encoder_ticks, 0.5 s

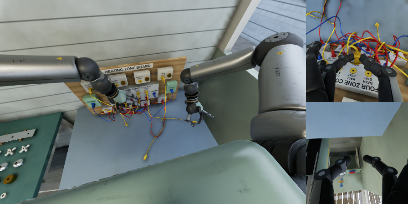R joints 104 44 -136 107 -79 25 -133, 328 -347 187, -57 -14 -81, 13 -99 8, 25, tips 0 -22 145, 23 102 129, 0 21 146, -23 103 129. L joints 109 29 -114 114 -56 0 80, 510 54 270, 17 -22 -96, 8 97 -21, 6, tips 0 13 143, 23 -79 145, 0 -11 146, -23 -77 145. Torso joints 858. Base. Camera 127 -19 776, 58 -14 -80, -24 -97 0
3235,2545,500,3267,1146,2328,540,25,0,-22,145,23,102,129,0,21,146,-23,103,129,3283,2377,748,3344,1410,2051,2962,6,0,13,143,23,-79,145,0,-11,146,-23,-77,145,858,0,0,2048

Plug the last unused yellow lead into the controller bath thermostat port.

3236,2544,500,3267,1145,2330,540,25,0,-22,144,23,102,129,0,21,146,-23,103,129,3261,2385,705,3331,1478,1905,2899,0,0,-22,120,23,-79,145,0,39,100,-23,-78,145,857,0,0,2048
